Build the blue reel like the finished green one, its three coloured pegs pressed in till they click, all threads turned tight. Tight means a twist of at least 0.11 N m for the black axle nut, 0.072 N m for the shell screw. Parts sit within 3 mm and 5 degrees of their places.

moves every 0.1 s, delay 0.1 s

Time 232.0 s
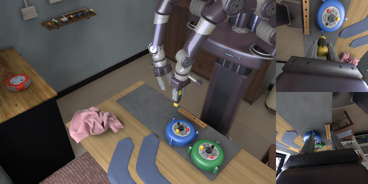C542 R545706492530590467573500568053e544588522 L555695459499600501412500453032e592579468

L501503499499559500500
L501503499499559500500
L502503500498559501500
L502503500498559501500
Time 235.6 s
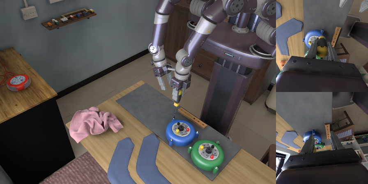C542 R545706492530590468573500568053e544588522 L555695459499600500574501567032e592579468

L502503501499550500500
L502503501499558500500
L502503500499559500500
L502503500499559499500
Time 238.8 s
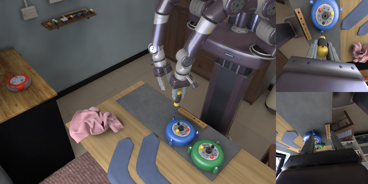C542 R545706492530590468573500568053e544588522 L555694458500600500410500457032e593578468

L501499501500442500500
L501499500501442500500
L501499500501442501500
L501499500501442501500
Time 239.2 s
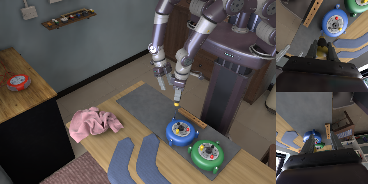C542 R545706492530590468573500568053e544588522 L555694458500600500488500401032e593578469

L501499501501442500500
L501499501501442500500
L501499500501442500500
L501499500501442500500
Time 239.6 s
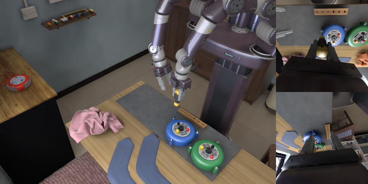C542 R545706492530590468573500568053e544588522 L555694459500600500570500429032e593578469

L501499500500442500500
L501499500500442501500
L501499501501442501500
L501499500501442500500
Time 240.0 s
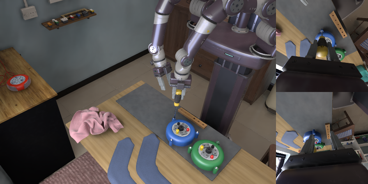C542 R545706492530590468573500568053e544588522 L555694459500600500599500510032e593578469

L501499500501446500500
L501502500500467501500
L502505500500489500500
L502504501
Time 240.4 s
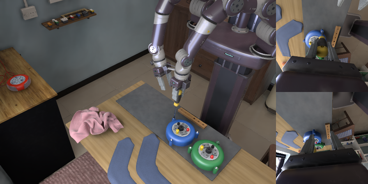C542 R545706492530590468573500568053e544588522 L555695459500600500574500567032e592579468

hold
hold
L502504500
L502504500500504500500
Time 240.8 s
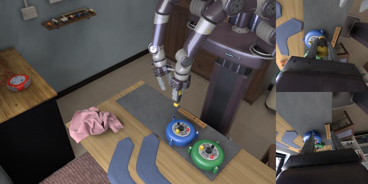C542 R545706492530590467573500568053e544588522 L555695459500600500574500567032e592579468

L502504501500521500500
L502503501499539500500
L502502501500546500500
L502502500500548500500
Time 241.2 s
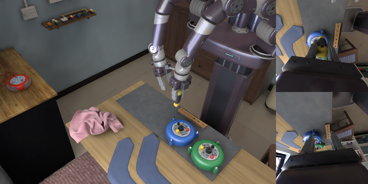C542 R545706492530590467573500568053e544588522 L555695459500600500594501534032e592579469

L502502500500548500500
L503502500499548500500
L503502501499549500500
L502502500499549499500
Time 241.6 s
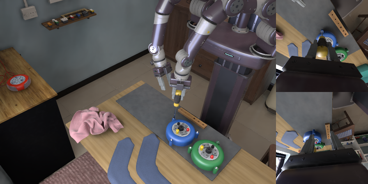C542 R545706492530590468573500568053e544588522 L555695459499600500593501463032e593579468

L502502500499548499500
L503502500499547500500
L503502500499543500500
L502502500499537499500
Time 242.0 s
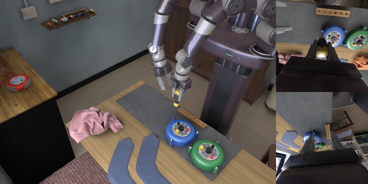C542 R545706492530590467573500568053e544588522 L555695459499600500546501411032e593579468

L502502500499535499500
L502502500499535500500
L503502500499534500500
L502502499499534500500
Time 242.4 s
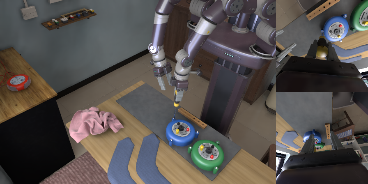C542 R545706492530590467573500568053e544588522 L555695459499600500495500400032e592579468

L502502499499535500500
L502502500499535500500
L502502500498534500500
L502502500499534500500
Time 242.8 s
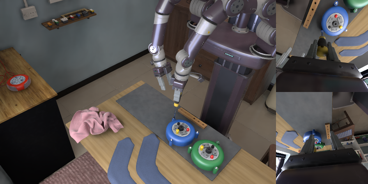C542 R545706492530590468573500568053e544588522 L555695459499600501446500416032e592579468

L502502499499535500500
L502502499499535500500
L502502500499534500500
L502502500498533500500
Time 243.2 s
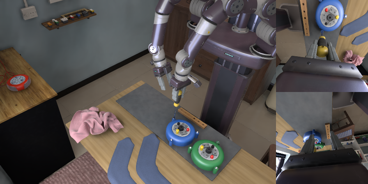C542 R545706492530590468573500568053e544588522 L555695458499600501412500453032e592579468

L502502500498526500500
L502502500499517500500
L501499500500492500500
hold
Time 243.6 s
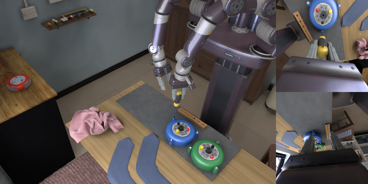C542 R545706492530590467573500568053e544588522 L555695459500600501402500479032e592579468

hold
hold
hold
L501501500
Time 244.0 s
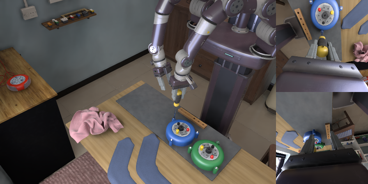C542 R545706492530590468573500568053e544588522 L555695459500600501405500470032e592579468

L501502500500502500500
L502502500500507500500
L502502500500511501500
L502502500500508500500
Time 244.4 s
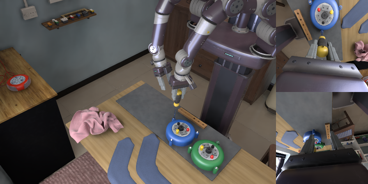C542 R545706492530590467573500568053e544588522 L555695459500600501403500475032e592579468

L501502500
hold
hold
L502502500500508501500
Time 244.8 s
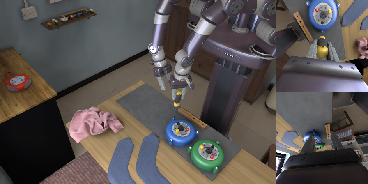C542 R545706492530590467573500568053e544588522 L555695459500600501402500481032e592579468

L502502500500514501500
L501502500500511500500
hold
hold
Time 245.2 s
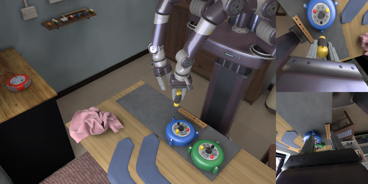C542 R545706492530590468573500568053e544588522 L555695458500600501400500494032e592579468

hold
L502494500
L502485500500499501500
L504483499500487500500
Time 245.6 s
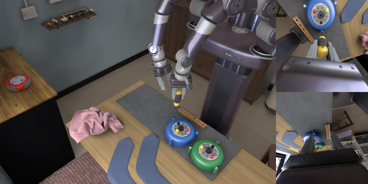C542 R545706492531590468573500568053e544588522 L555693458499600501400500494032e593579468

L506486497500473500500
L508490494500461500500
L509494493501454499500
L509496493501451499500
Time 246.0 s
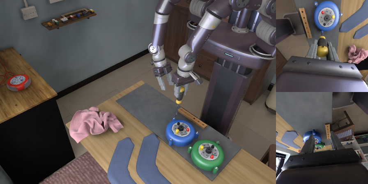C542 R545706492530590467573500568053e544588522 L558688456499600501419500442032e597573467

L509497492501450500500
L509497492500449500500
L510497493500449500500
L510498493501450500500
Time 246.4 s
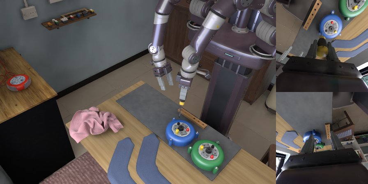C542 R545706492530590468573500568053e544588522 L562687453499600500483500401032e599571466

L509499493501450500500
L509499492500449499500
L510499492500449500500
L510499492501450500500
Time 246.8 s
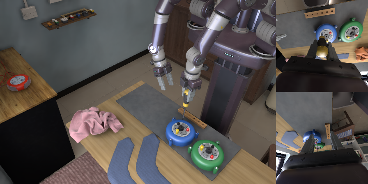C542 R545706492530590468573500568053e544588522 L565687449500600500558500418032e601571463

L510499492501450500500
L510500493500450500500
L510500493500449500500
L510500492500449500500
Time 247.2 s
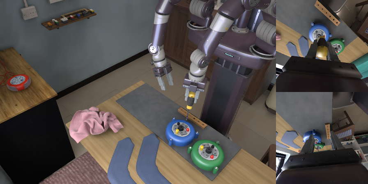C542 R545706492530590468573500568053e544588522 L570687446500600500598500483032e603570461

L510500492500450500500
L510500492500450500500
L510501492500449500500
L510501492500449501500
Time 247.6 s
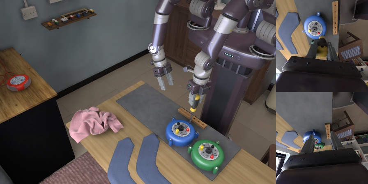C542 R545706492530590468573500568053e544588522 L573688442500600500582500557032e604570458

L511501491500449501500
L511502491500450500500
L511502491501451500500
L511502492500455500500
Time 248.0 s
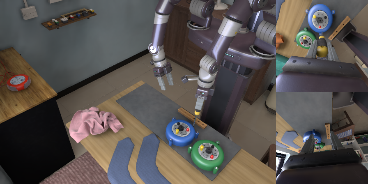C542 R545706492530590468573500568053e544588522 L578689438500600500519500598032e606570455

L511503492500460500500
L509503493500470500500
L507503494500480500500
L505502497500490500500
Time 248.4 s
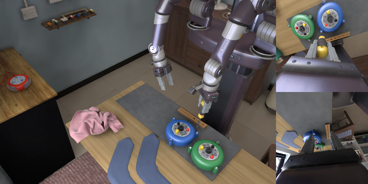C542 R545706492530590468573500568053e544588522 L582691434500600500471500596032e608571453

hold
hold
hold
L500502501
L500505501
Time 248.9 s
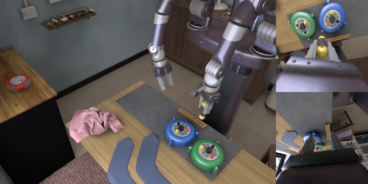C542 R545706492530590468573500568053e544588522 L582691434500600500469500595032e608571452

L501506501
L501505501
L501503501
hold
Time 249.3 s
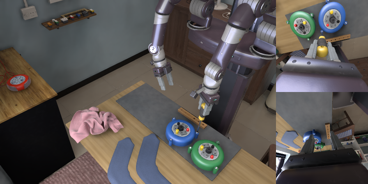C542 R545706492530590468573500568053e544588522 L582694435500600500469500595032e606573452

hold
hold
L500501500499524501500
L500502500499548501500
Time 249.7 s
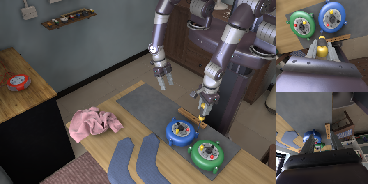C542 R545706492530590468573500568053e544588522 L582694435500600500474500597032e606573452

L500502500499556500500
L500501500499557500500
L501501500499558501500
L501501500500558501500
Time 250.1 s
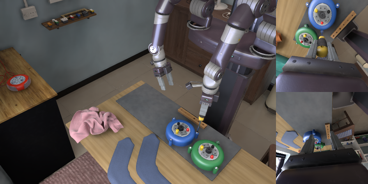C542 R545706492530590468573500568053e544588522 L582694435500600500556500583032e606573452

L501501500499557500500
L500501500499557500500
L500501500499557500500
L501501500499557500500
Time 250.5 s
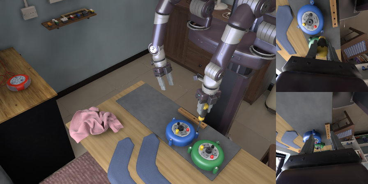C542 R545706492530590468573500568053e544588522 L582694435500600501600500510032e606574452

L501501500499558501500
L501501500499558501500
L500501500499557500500
L500501500499557500500
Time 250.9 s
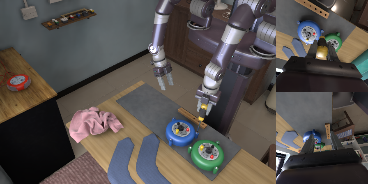C542 R546706492530590468573500568053e544588522 L582694435500600501571501429032e606574451

L501501500499557501500
L501501500499557501500
L501501500498558501500
L501501501498558500500
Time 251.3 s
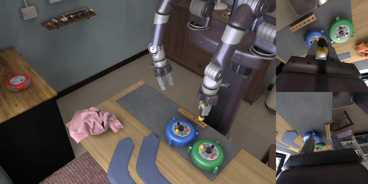C542 R545706492530590468573500568053e544588522 L582694435500600501502501400032e606574451

L500501500498557500500
L501501500499557500500
L501501500499557501500
L501501500499557501500
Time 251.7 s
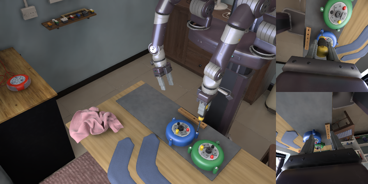C542 R545706492530590468573500568053e544588522 L582694435500600501417501444032e606574452

L501501500499557500500
L500501500499558500500
L501501500499558501500
L501501500499553501500
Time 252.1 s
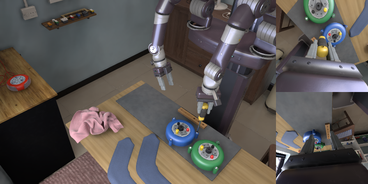C542 R545706492530590468573500568053e544588522 L582694435501600500404501528032e606574452

L501498500499533501500
L500495500499507501500
L500495500500477501500
L501497501501453501500
